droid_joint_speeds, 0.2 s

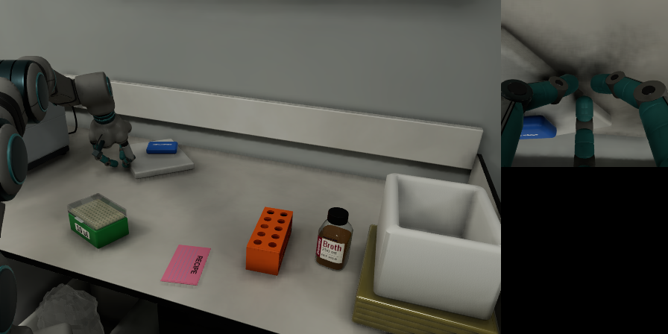R joints 14 53 11 46 -9 47 -39, 821 -298 28, 35 -20 -91, 83 52 20, 18, tips 0 -19 179, 16 10 179, -16 9 179. Camera -427 -146 569, 82 -40 -42, -43 -90 3

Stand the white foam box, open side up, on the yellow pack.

[-0.07, -0.27, 0.02, 0.17, -0.03, 0.09, 0.08, 0.88, 0.000, -0.022, 0.004, 0.008, 0.005, 0.001, -0.013, 0.010, -0.001]
